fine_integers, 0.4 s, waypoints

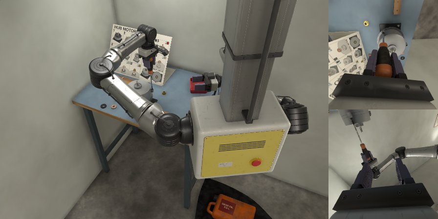R 452 60 1008, -2 100 0, -100 -2 0, 56. L 566 285 1072, 0 0 -100, -71 70 0, 29. Base. Camera -666 279 1922, 72 -3 -69, -9 -100 -4
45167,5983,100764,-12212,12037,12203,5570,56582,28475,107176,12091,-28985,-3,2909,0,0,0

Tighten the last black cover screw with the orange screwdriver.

45183,5991,100785,-12312,12030,12275,5570,56548,28548,106569,16742,-26575,-14,2312,50,-24,-6
